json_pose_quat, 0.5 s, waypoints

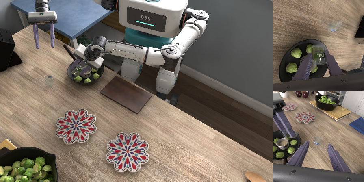R 418 -426 158, 71 41 -57, 50 -87 0, 62. L 433 -246 76, -2 -56 -83, 10 -83 55, 42. Base. Camera 1140 329 978, -60 -22 -77, -37 93 3
{"right": {"position": [0.418, -0.426, 0.158], "rotation": [0.120, -0.857, -0.229, -0.445], "gripper": 0.062}, "left": {"position": [0.433, -0.246, 0.076], "rotation": [0.291, 0.955, 0.046, -0.026], "gripper": 0.042}, "base": [0.000, 0.000, 0.000]}

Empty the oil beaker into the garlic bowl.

{"left": {"position": [0.428, -0.252, 0.077], "rotation": [0.298, 0.952, -0.074, 0.012], "gripper": 0.039}}
